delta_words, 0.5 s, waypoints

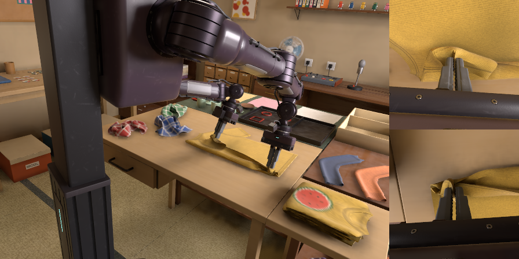R 318 516 917, -18 96 -23, -80 0 61, 5. L 131 508 1141, -32 91 -26, 62 -1 -79, 3. Base. Camera 1332, 2 39 92, 100 -6 0

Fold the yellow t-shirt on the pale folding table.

R right 2 up 3 away 3 tipnear 2 tipleft 1 open 2 L right 1 up 2 away 3 tipnear 3 tipleft 4 close 3 B500500500
